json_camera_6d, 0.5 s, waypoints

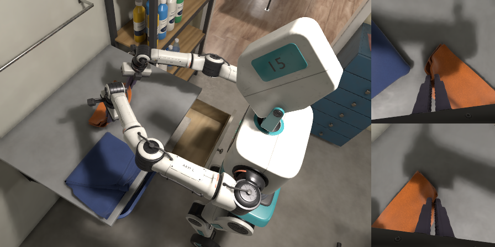R -285 -189 1264, -42 40 81, 88 -5 48, 8. L -349 -22 1146, -35 39 85, -47 -86 20, 8. Base. Camera 1201, 12 -54 -83
{"right": {"position": [-0.285, -0.189, 1.264], "rotation": [-0.233, -0.916, 0.326, 0.876, -0.052, 0.479], "gripper": 0.008}, "left": {"position": [-0.349, -0.022, 1.146], "rotation": [-0.809, 0.337, -0.481, -0.473, -0.859, 0.195], "gripper": 0.008}, "base": [0.000, 0.000, 0.000]}

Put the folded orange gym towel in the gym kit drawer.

{"right": {"position": [-0.202, -0.214, 1.211], "rotation": [-0.174, -0.891, 0.419, 0.858, 0.071, 0.508], "gripper": 0.007}, "left": {"position": [-0.281, -0.049, 1.093], "rotation": [-0.865, 0.275, -0.420, -0.355, -0.926, 0.126], "gripper": 0.004}, "base": [0.000, 0.000, 0.000]}
